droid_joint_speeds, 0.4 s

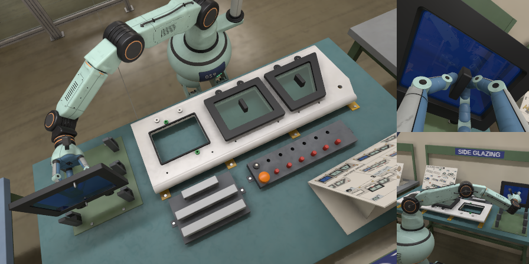R joints 70 65 49 107 74 -27, 455 -649 203, 100 -2 -3, -2 -100 -1, 8, tips 0 -18 145, 5 8 142, -6 8 141. Torso joints 232. Base. Camera 809 -328 866, -46 11 -88, 43 90 -11

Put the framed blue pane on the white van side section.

[-0.05, -0.68, 0.75, -0.52, -0.31, 0.10, 0.80, 0.000, 0.000, 0.000, -0.016, 0.012, -0.012, 0.000, 0.000, 0.000, 0.000, 0.000, 0.000, 0.000]
